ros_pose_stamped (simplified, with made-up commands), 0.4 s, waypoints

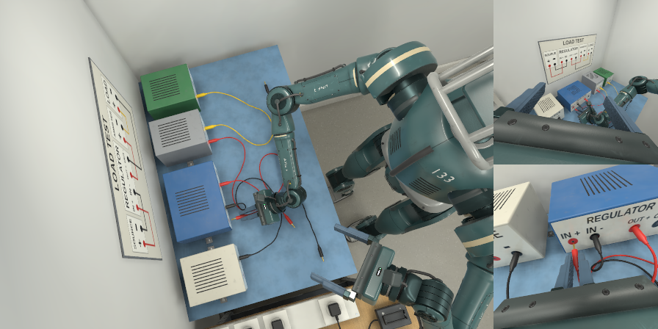R 552 -116 59, 81 -16 -56, -17 -98 2, 11. L 425 100 496, 58 -75 -30, -81 -56 -18, 110. Base. Camera 560 69 1291, -7 -27 -96, -90 43 -5
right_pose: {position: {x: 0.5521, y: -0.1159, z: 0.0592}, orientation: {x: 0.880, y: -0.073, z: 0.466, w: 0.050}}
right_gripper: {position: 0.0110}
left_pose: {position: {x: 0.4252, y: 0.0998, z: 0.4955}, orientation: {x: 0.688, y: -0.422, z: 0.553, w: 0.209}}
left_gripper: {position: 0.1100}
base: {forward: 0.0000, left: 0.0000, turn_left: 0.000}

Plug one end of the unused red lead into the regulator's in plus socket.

right_pose: {position: {x: 0.5628, y: -0.1165, z: 0.0572}, orientation: {x: 0.874, y: -0.076, z: 0.478, w: 0.053}}
right_gripper: {position: 0.0000}
left_pose: {position: {x: 0.4245, y: 0.0997, z: 0.4949}, orientation: {x: 0.687, y: -0.422, z: 0.553, w: 0.208}}
base: {forward: 0.0006, left: 0.0005, turn_left: 0.000}
